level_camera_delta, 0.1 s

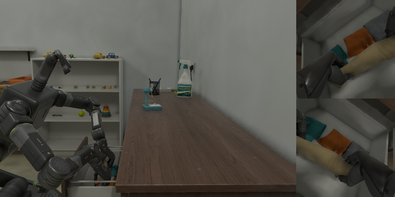R -251 707 1206, -32 94 15, 95 31 6, 23, tips 16 20 124, 21 61 126, 4 56 126, -13 52 122, -28 53 110. L -258 708 1391, -29 95 -9, -95 -30 -7, 6, tips 15 -31 124, 22 -55 127, 4 -49 125, -13 -47 122, -28 -49 109. Base. Camera 1108, 0 18 98, 100 -1 0

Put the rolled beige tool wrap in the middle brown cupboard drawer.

R498503500499500501485t500525494i499488496m500493496r501496498l501499500 L498504500500500501494t502479493i498516494m501505497r500499500l500500500 B500500500
